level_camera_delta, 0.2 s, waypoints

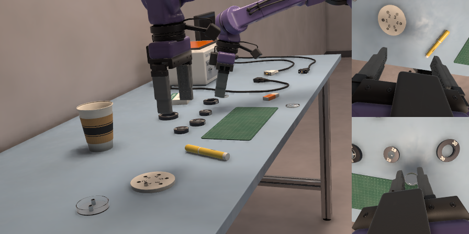R 99 324 1431, -24 97 1, 8 1 100, 29. L -23 224 954, 0 100 0, 41 0 91, 94. Camera 380, -3 26 96, 99 10 0

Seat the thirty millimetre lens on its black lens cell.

R478510565501500501471 L500500500500500500500
